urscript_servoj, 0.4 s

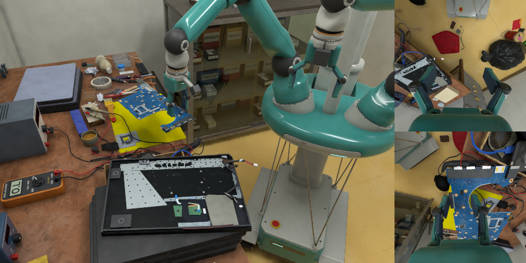R joints 28 18 91 -22 64 97, 426 -472 909, -3 -3 -100, 90 -43 -1, 46. L joints -45 39 62 -14 93 46, 432 -77 1075, 0 0 -100, 0 100 0, 96. Torso joints 457. Camera 1176 -70 1465, -73 -32 -61, -41 91 1
servoj([0.4820, 0.3169, 1.5835, -0.3911, 1.1139, 1.6867]) # right
rq_move(132) # right
servoj([-0.7843, 0.6796, 1.0829, -0.2448, 1.6278, 0.8004]) # left
rq_move(0) # left
set_torso([0.457])

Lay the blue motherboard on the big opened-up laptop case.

servoj([0.3235, 0.4051, 1.5164, -0.3988, 1.1340, 1.5520]) # right
rq_move(156) # right
servoj([-0.7839, 0.6786, 1.0844, -0.2442, 1.6269, 0.8002]) # left
